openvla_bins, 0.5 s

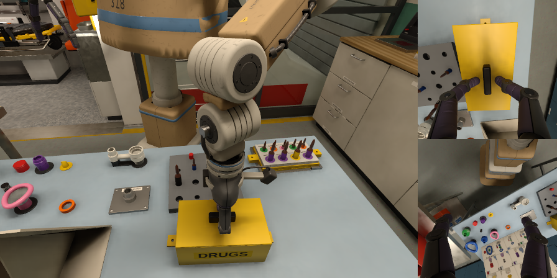R -416 -274 583, -1 77 63, 90 28 -34, 126, tips 0 -74 146, 0 74 147. L 26 159 442, 0 78 63, 4 63 -78, 27, tips 0 22 146, 0 -22 146. Base. Camera 505, 1 -78 -63

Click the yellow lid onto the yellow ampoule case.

128 128 128 128 128 128 255 128 128 128 128 128 128 128 128 128 128 128 128 23 128 123 128 128 132 128 128 128 128
